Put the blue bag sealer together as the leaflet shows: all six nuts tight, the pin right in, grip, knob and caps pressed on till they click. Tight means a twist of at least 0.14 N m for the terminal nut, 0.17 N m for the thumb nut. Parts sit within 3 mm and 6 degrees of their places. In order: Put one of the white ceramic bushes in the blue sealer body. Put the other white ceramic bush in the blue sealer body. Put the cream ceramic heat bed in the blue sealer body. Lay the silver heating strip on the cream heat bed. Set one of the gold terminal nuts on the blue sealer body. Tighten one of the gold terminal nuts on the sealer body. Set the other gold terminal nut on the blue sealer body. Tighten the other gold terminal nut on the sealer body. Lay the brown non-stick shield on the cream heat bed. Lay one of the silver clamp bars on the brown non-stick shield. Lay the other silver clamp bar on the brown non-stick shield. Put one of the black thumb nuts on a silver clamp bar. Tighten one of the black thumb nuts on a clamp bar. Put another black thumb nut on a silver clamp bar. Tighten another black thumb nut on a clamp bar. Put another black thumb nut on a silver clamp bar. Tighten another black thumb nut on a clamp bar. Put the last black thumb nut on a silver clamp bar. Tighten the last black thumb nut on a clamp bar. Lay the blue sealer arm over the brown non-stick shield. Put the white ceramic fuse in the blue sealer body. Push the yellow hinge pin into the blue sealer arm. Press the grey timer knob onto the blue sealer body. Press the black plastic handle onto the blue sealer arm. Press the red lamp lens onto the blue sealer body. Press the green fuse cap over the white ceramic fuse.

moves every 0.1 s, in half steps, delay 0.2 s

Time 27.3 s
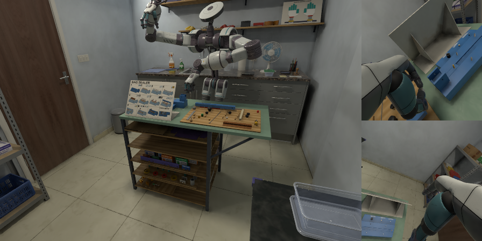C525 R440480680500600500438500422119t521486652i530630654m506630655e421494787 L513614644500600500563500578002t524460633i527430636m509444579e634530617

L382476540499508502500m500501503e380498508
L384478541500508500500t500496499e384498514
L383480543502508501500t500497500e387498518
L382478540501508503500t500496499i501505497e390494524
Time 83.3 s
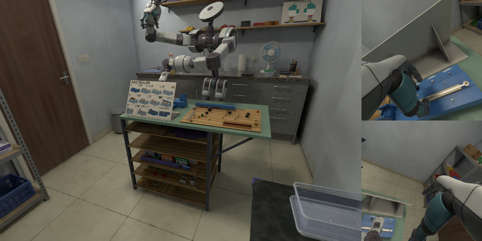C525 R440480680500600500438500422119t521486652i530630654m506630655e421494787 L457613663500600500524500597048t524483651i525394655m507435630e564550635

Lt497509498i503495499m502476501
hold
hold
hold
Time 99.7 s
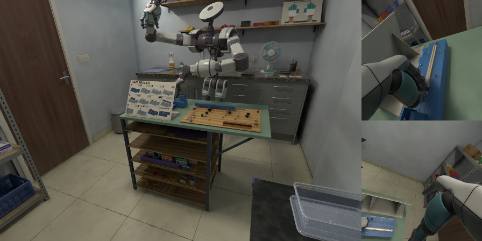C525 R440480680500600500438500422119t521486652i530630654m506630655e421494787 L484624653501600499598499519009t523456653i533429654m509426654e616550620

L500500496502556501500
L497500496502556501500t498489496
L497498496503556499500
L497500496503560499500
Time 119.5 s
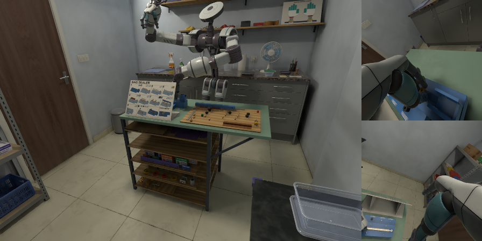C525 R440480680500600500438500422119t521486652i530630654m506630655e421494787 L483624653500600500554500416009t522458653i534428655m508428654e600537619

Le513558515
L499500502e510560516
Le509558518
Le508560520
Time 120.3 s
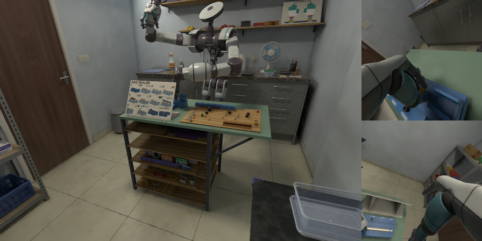C525 R440480680500600500438500422119t521486652i530630654m506630655e421494787 L484624652500600500554500416009t521458653i533429654m508428654e605562626

hold
hold
L499498502498484499500t500488496i499506498m501504498
L499496502500466500500t500496499i500502500m500502500
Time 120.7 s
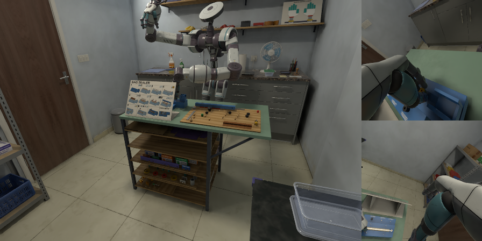C525 R440480680500600500438500422119t521486652i530630654m506630655e421494787 L484624652500600500554500416009t521458653i533429654m508428654e605571630

L499494502499446502500t500501500i500499500m499500500
L499494502499432502500m499500500
L501494503499424502500t501500500m500499500e555518507
L502496501499422502500t501500500i500499500e547544523
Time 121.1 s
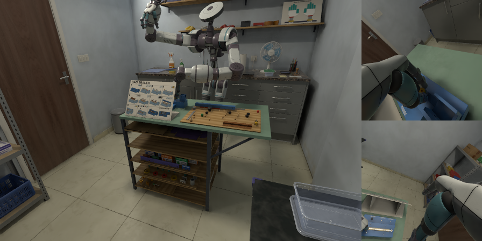C525 R440480680500600500438500422119t521486652i530630654m506630655e421494787 L483624653501600500572499430011t520460654i534429655m508427655e611572630

L500500500499420502500t501502500i500497500m500497500
L500500500499420502500t500503500i500496500m500496499
L500498500496418503500
L501502503497416501500i500498500
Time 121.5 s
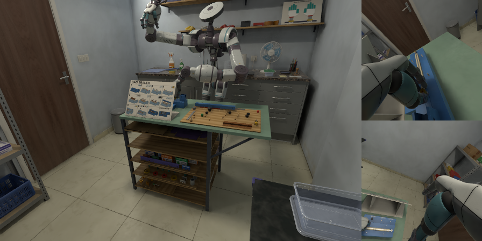C525 R440480680500600500438500422119t521486652i530630654m506630655e421494787 L484624653501600501598499480014t521460654i534427654m508426655e620579633

L501502503497412501500i500498500
L500502504496408500500t500499500m501500501
L500504504496404498500
L498504504496402498500m501500500e419546552
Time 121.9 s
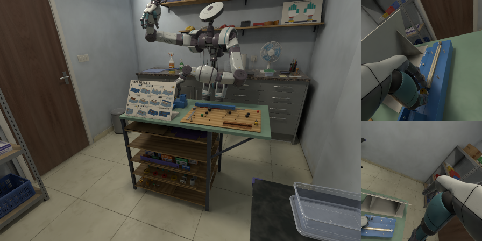C525 R440480680500600500438500422119t521486652i530630654m506630655e421494787 L484623653500600501591499541020t521463654i534423654m508423654e619589641

L496504503495412497500e418528540
L497504501495428497500
L501504503497456496500
hold
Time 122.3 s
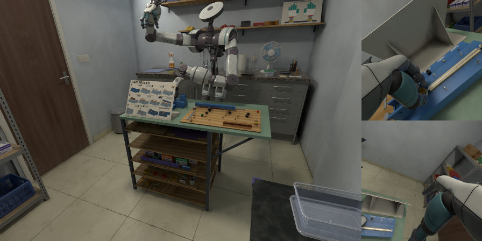C525 R440480680500600500438500422119t521486652i530630654m506630655e421494787 L483624653499600501545500589019t521462654i534422654m509423654e605599651

hold
hold
hold
hold
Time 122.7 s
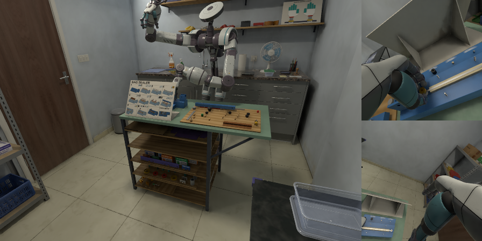C525 R440480680500600500438500422119t521486652i530630654m506630655e421494787 L483624653499600500527500596019t521462654i534422654m509422654e599601655

Lt501495499i500503500m500503500
Lt501493499i500504500m500504500
L500500500t500494500i500505500m500505500
Li499500500m500499500
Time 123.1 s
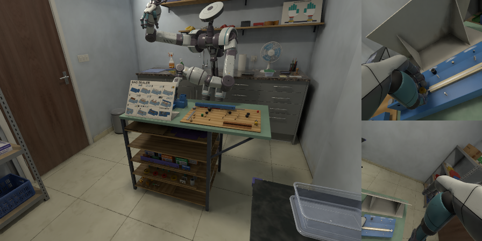C525 R440480680500600500438500422119t521486652i530630654m506630655e421494787 L483624653500600500527500596018t521461653i534423654m509423654e599601655

Lt500498499i500502499m499502499
Lt501492497i499504498m499505498
Lt501490496i499506498m499507497
Lt501493498i499504499m500505498
L500500500500506500500i499505499
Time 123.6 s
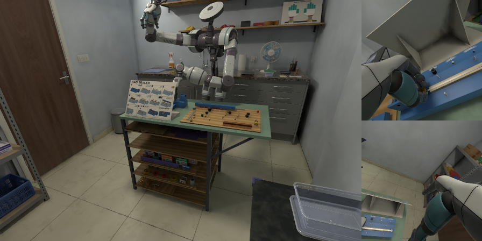C525 R440480680500600500438500422119t521486652i530630654m506630655e421494787 L483624653500600500527500596010t522456653i534425654m509425654e599601655

L499502497500518500500t500493498
L499502497500536500500e534482472
L501502498500554500500t500491497
L501500498502572501500t501489497m500505499
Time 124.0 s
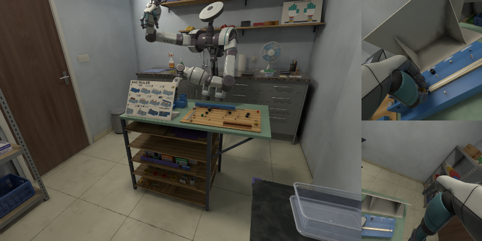C525 R440480680500600500438500422119t521486652i530630654m506630655e421494787 L483625653500600500536500593010t522456653i533427654m509426654e601601654

L502500496502586501500t501488496i500505498m500506498e575452448
L500500496502590501500t501487496
L500500496504586502500i499504499
L500500496504580502500
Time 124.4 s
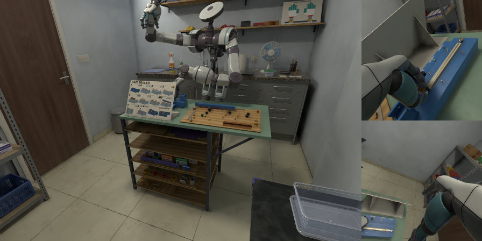C525 R440480680500600500438500422119t521486652i530630654m506630655e421494787 L484624653501600498579500561009t522456653i534427654m509426654e613593644

L498500495504574502500
L497500496504570500500
L497500496504568500500
L497500496504568502500
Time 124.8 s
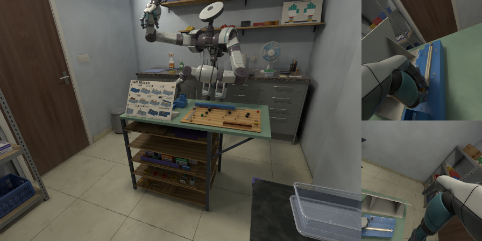C525 R440480680500600500438500422119t521486652i530630654m506630655e421494787 L484624653501600498600499508009t522457653i533427654m509427654e621582636

L496500498504568502500
L496500500503570499500
L496500500503572499500
L496500500503572499500t499487496
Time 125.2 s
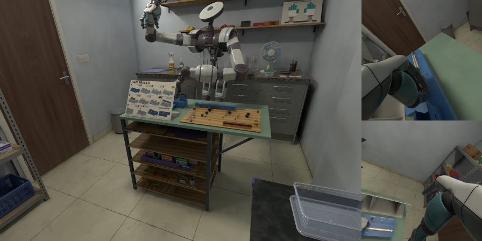C525 R440480680500600500438500422119t521486652i530630654m506630655e421494787 L484624653500600499591499459009t522457653i533427654m509426654e619575631

L497500501503568499500
L497500501503554499500
L497500501501528498500
L496500503
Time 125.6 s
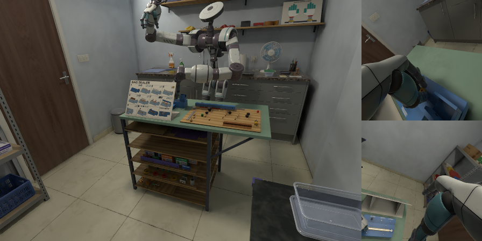C525 R440480680500600500438500422119t521486652i530630654m506630655e421494787 L484624652500600499560500420009t522457653i533427654m509427654e609572630

hold
hold
L497500501500486500500t499493498i500502499m500503499
L497498501500468500500t500499500i500501500m500501500e529498496
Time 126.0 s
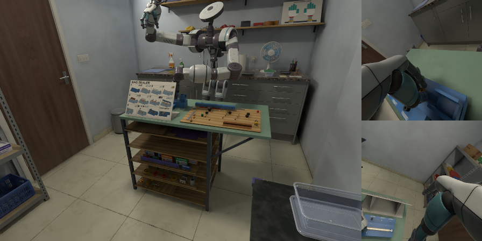C525 R440480680500600500438500422119t521486652i530630654m506630655e421494787 L484624652500600499554499416009t522457653i533427654m509427654e605571630

L499496502500446500500t500501500i500499500m500499500
L499494502500432500500
L501498503499424502500t500500499i500499500m500498500e555520507
L499500502499422502500t500501500i500498500e549546522
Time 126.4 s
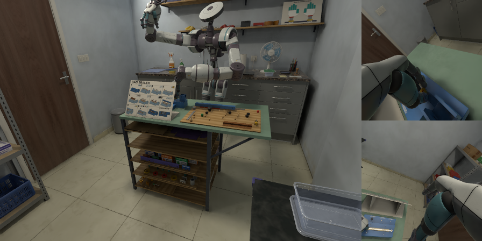C525 R440480680500600500438500422119t521486652i530630654m506630655e421494787 L483623652501600499576498435012t522459653i534426655m509426654e610571630

L499502502499420502500t500502500i500497500m500498500
L500502500499418502500t501502500
L500500500498416504500
L502502501496416503500t500501500m500499500
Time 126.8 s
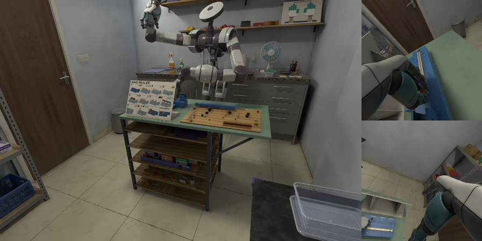C525 R440480680500600500438500422119t521486652i530630654m506630655e421494787 L483623653502600500599498487016t522460653i533424654m509424654e619578633

L501502503496412500500
L500502504496406500500m500499500
L498504504496402500500
L498504504496404498500i500499500e422546551
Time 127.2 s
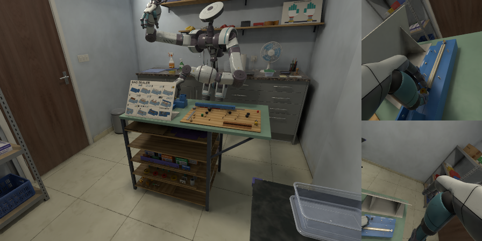C525 R440480680500600500438500422119t521486652i530630654m506630655e421494787 L483624653500600501587499549018t522461653i533423654m509423654e619588640

L498502504496414498500e419526538
L499502502495428497500
L499506502497456496500
hold
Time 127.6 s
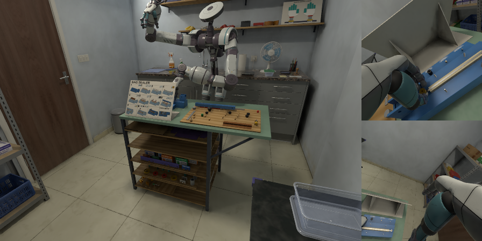C525 R440480680500600500438500422119t521486652i530630654m506630655e421494787 L483624653498600501539500592019t522461653i533422654m509422654e605598650

L503500499497496496500
L502500501
hold
Lt499499500i500501500m500501500
